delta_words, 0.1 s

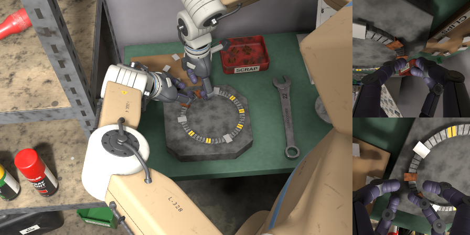R 10 832 637, 1 100 0, 43 0 -90, 31, tips 0 -24 130, 0 24 131. L -26 825 631, 48 74 47, -62 -9 78, 14, tips 0 15 146, 0 -15 147. Base. Camera 896, -5 83 55, 100 6 0

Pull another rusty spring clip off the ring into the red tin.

R left 2 down 6 near 1 tipaway 0 open 1t500500500i500500500 L right 0 tipaway 0 open 1i500500500 B500500500
